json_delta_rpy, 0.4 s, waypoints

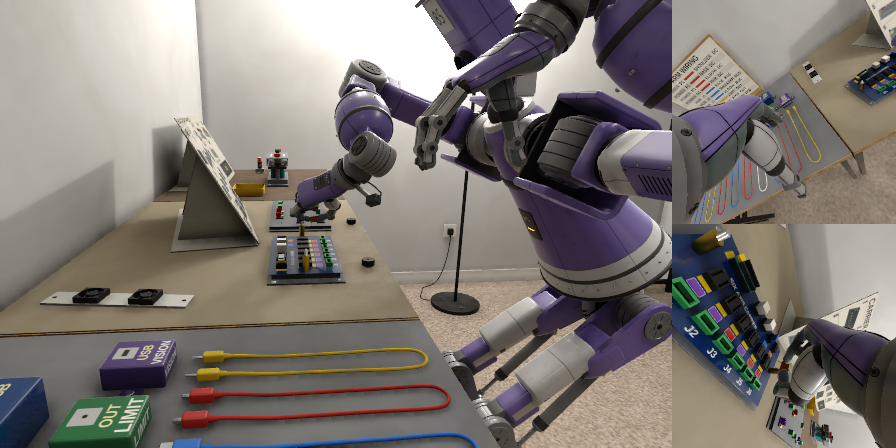R 506 -71 70, -1 -66 -75, 100 -1 0, 6, tips 18 32 106, 18 61 108, 6 45 65, -10 42 58. L 348 367 259, 0 0 -100, -100 0 0, 96, tips 15 12 123, 21 -106 124, 4 -106 125, -13 -107 122. Base. Camera 567 865 317, -11 -96 -26, -99 11 1

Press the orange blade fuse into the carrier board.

{"right": {"position": {"x": 24.3, "y": -2.5, "z": -9.7}, "rotation": {"roll": -11.8, "pitch": 0.2, "yaw": 0.2}, "grip": 0.00, "thumb": {"thumb_x": 0.1, "thumb_y": 1.8, "thumb_z": -1.5}, "index": {"index_x": 0.6, "index_y": -3.9, "index_z": -1.8}, "middle": {"middle_x": 0.0, "middle_y": 0.1, "middle_z": 0.0}, "ring": {"ring_x": 0.0, "ring_y": -0.7, "ring_z": 0.6}}, "left": {"position": {"x": 0.1, "y": -0.2, "z": 0.0}, "rotation": {"roll": -0.1, "pitch": 0.0, "yaw": 0.0}, "thumb": {"thumb_x": 0.0, "thumb_y": -0.3, "thumb_z": 0.1}, "middle": {"middle_x": 0.0, "middle_y": -0.1, "middle_z": 0.0}}, "base": {"forward": 0.0, "left": -0.2, "turn_left": 0.0}}
